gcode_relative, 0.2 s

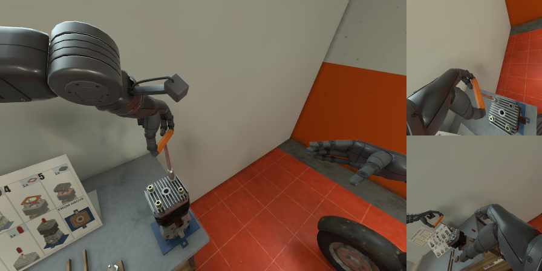R 279 -353 371, 1 98 -17, 100 -2 -6, 96, tips 15 -12 123, 21 106 124, 4 106 125, -13 107 122, -28 104 102. L 387 43 398, 1 0 -100, -95 31 -1, 68, tips 15 -5 125, 24 -98 125, 6 -78 124, -10 -43 56, -22 -41 51. Base. Camera 76 -15 639, 79 -12 -61, -15 -99 0

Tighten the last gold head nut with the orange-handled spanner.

T2 G91 G1 X0.2 Y-0.4 Z-3.0 A0.0 B0.0 C0.0 S53.0
